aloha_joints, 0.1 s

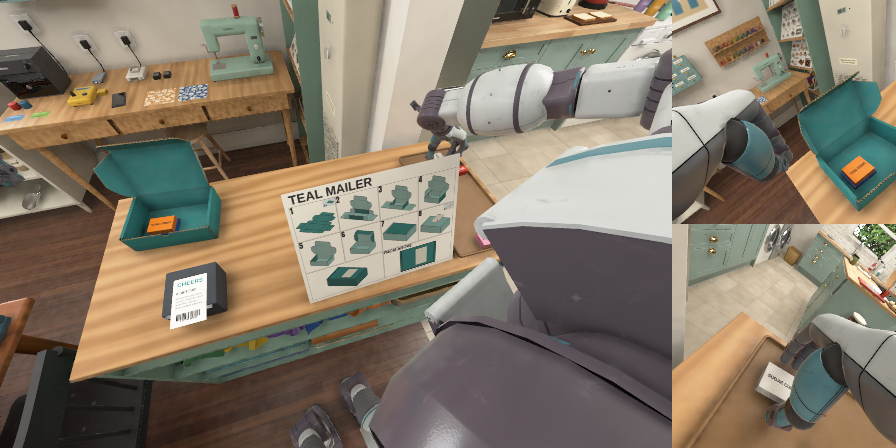R joints 92 85 -112 96 52 -83 128, 452 -768 33, -1 -3 -100, -27 -96 3, 70, tips 21 13 153, 30 103 155, 6 104 154. L joints 66 50 -40 85 87 -67 -14, 785 296 281, 3 -25 -97, -78 61 -18, 0, tips 15 -53 152, 26 -62 154, 9 -56 78. Torso joints 559. Base. Head -36 56. Camera 99 -41 647, 45 -33 -83, -58 -81 0
[1.146, 0.867, -0.690, 1.489, 1.524, -1.170, -0.249, 0.00, 0.015, -0.053, 0.152, 0.026, -0.062, 0.154, 0.009, -0.056, 0.078, 1.606, 1.492, -1.958, 1.671, 0.912, -1.441, 2.242, 0.59, 0.021, 0.013, 0.153, 0.030, 0.103, 0.155, 0.006, 0.104, 0.154, 0.559, 0.000, 0.000, 0.000, -0.621, 0.977]

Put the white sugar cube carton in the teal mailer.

[1.146, 0.867, -0.690, 1.489, 1.525, -1.169, -0.249, 0.00, 0.026, -0.086, 0.137, 0.032, -0.031, 0.138, 0.009, -0.056, 0.078, 1.594, 1.485, -1.961, 1.663, 0.911, -1.428, 2.250, 0.59, 0.021, 0.013, 0.153, 0.030, 0.103, 0.155, 0.006, 0.104, 0.154, 0.559, 0.000, 0.000, 0.000, -0.621, 0.977]
